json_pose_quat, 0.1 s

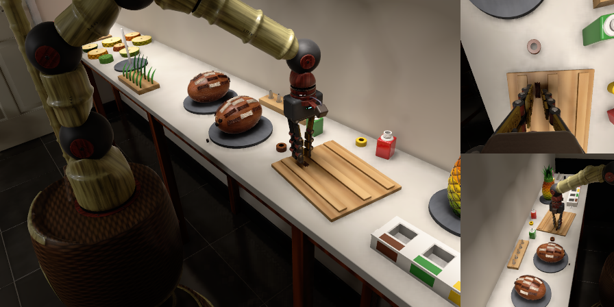R 555 -182 898, 0 0 -100, 100 0 0, 19. Base. Camera 40 -921 1510, 31 77 -55, 89 -44 -11
{"arm": {"position": [0.555, -0.182, 0.898], "rotation": [0.002, -0.707, -0.708, 0.000], "gripper": 0.019}, "base": [0.000, 0.000, 0.000]}

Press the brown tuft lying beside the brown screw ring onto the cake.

{"arm": {"position": [0.557, -0.183, 0.888], "rotation": [0.005, -0.707, -0.708, 0.007]}}
